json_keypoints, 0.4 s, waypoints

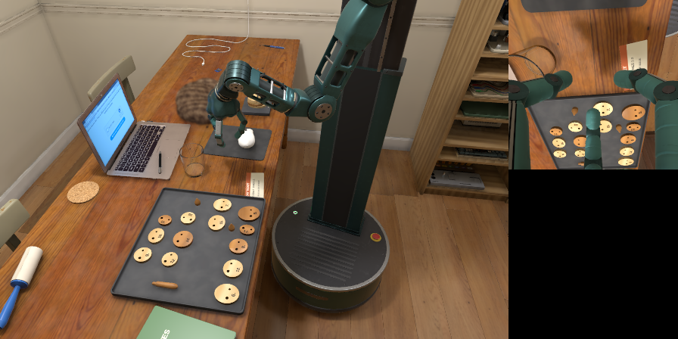R 268 -341 160, -1 0 -100, 36 93 -1, 53, tips 0 -35 152, 30 17 153, -30 17 153. Base. Camera 1057 119 827, -68 -31 -67, -40 91 -2
{"arm": {"points": [269.3, -340.1, 279.8, 255.4, -375.0, 160.1, 281.5, -306.4, 159.6], "thumb": [0.0, -35.2, 152.2], "index": [30.3, 17.5, 152.7], "middle": [-30.2, 17.4, 152.9]}, "base": [0.0, 0.0, 0.000]}

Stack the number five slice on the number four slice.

{"arm": {"points": [377.9, -243.4, 220.2, 374.4, -280.5, 100.4, 380.6, -207.5, 100.0], "thumb": [0.0, -35.4, 152.2], "index": [30.2, 17.4, 152.7], "middle": [-30.1, 17.4, 153.0]}}
